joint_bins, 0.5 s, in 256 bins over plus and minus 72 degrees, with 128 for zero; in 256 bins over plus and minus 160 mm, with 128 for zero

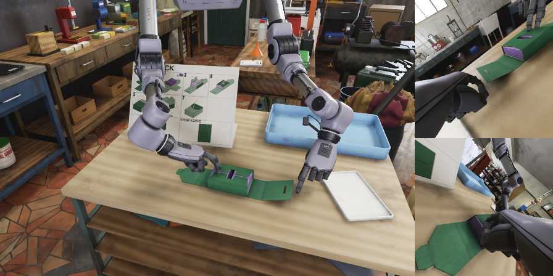R joints 22 5 67 55 -81 -97, 524 -154 895, 18 23 -96, 4 97 24, 17, tips 33 78 95, 27 111 121, 5 110 125, -11 37 59, -27 36 55. L joints 34 0 46 32 -58 -52, 602 176 872, -8 -7 -99, -74 67 1, 0, tips 33 -79 95, 26 -110 121, 5 -40 64, -11 -38 59, -27 -36 55. Torso joints 631. Base. Camera 1217 -286 1467, -83 19 -53, 23 97 -1

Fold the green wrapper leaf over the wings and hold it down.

128 128 128 128 128 128 37 128 128 128 128 128 128 128 126 128 128 128 128 128 128 128 116 123 158 118 114 141 0 128 128 128 128 128 128 128 128 128 128 128 128 128 128 128 128 128 128 128
